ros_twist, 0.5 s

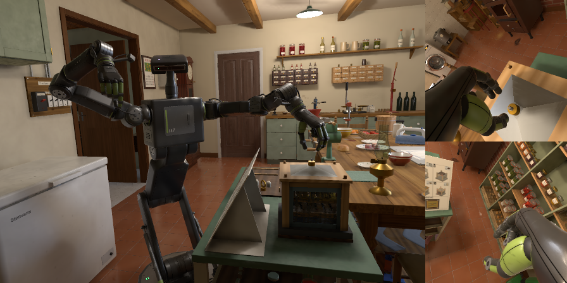R 375 -359 487, 0 0 -100, 100 0 0, 22, tips 15 21 124, 15 72 125, 6 43 74, -10 40 66, -21 39 60. L 723 235 303, 1 4 -100, -96 -28 -2, 35, tips 15 -23 124, 23 -74 125, 7 -73 125, -10 -40 65, -21 -40 59. Base. Camera 1416 -597 514, -85 50 -17, 52 85 -4

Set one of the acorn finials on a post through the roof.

right_twist: {linear: {x: -0.001, y: 0.003, z: 0.001}, angular: {x: 0.00, y: 0.00, z: 0.00}}
right_gripper: {position: 0.022}
right_thumb: {thumb_x: 0.000, thumb_y: 0.000, thumb_z: 0.000}
right_index: {index_x: 0.000, index_y: 0.000, index_z: 0.000}
right_middle: {middle_x: 0.000, middle_y: 0.000, middle_z: 0.000}
right_ring: {ring_x: 0.000, ring_y: 0.000, ring_z: 0.000}
right_little: {little_x: 0.000, little_y: 0.000, little_z: 0.000}
left_twist: {linear: {x: -0.185, y: 0.104, z: -0.063}, angular: {x: -0.02, y: 0.01, z: -0.66}}
left_gripper: {position: 0.035}
left_thumb: {thumb_x: 0.000, thumb_y: 0.004, thumb_z: 0.000}
left_index: {index_x: 0.002, index_y: 0.002, index_z: 0.000}
left_middle: {middle_x: 0.000, middle_y: -0.001, middle_z: 0.002}
left_ring: {ring_x: 0.000, ring_y: 0.000, ring_z: 0.000}
left_little: {little_x: 0.002, little_y: 0.002, little_z: 0.000}
cmd_vel: {linear: {x: 0.000, y: 0.000}, angular: {z: 0.000}}
